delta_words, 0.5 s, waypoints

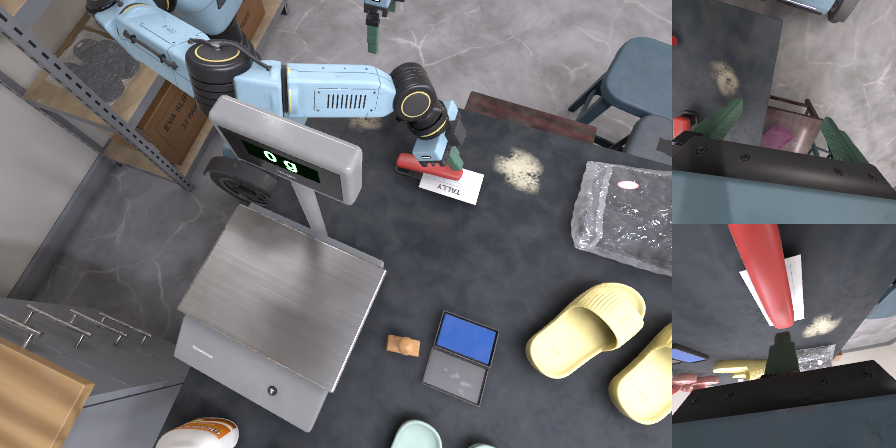R 200 656 338, 53 82 -21, 36 0 93, 0. L 61 596 643, 0 100 0, 36 0 93, 110. Camera 1526, -6 95 31, 100 7 0

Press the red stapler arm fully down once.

R right 1 down 33 away 1 tipaway 0 L right 0
